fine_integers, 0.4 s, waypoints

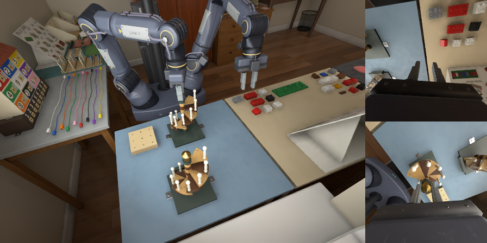R 411 -1 961, 0 0 -100, 91 -41 0, 24. L 425 289 923, 19 -4 -98, 20 98 0, 32. Base. Camera 919 -126 1363, -67 16 -72, 32 94 -9
41130,-53,96065,26404,17017,-41,2410,42501,28919,92266,2963,29274,-265,3153,0,0,0

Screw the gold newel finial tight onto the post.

41124,-78,96042,27416,15325,-58,3910,42535,28875,92280,3065,29241,-293,3153,-1,-50,-3
